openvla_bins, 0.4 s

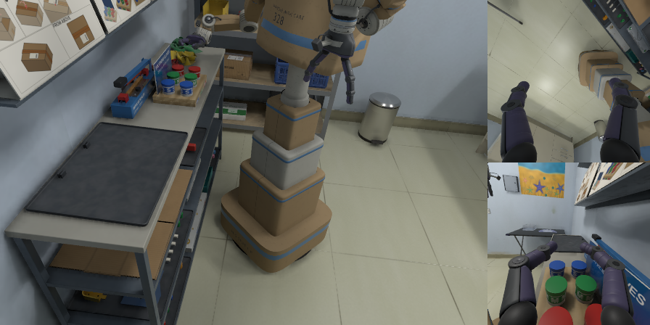R -245 -519 1475, -19 49 -85, -98 -20 10, 36, tips 0 -27 146, 0 26 146. L 222 -199 885, -6 78 62, -62 -52 59, 126, tips 0 75 146, 0 -74 147. Base. Camera 722, 6 -78 -62

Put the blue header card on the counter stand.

done
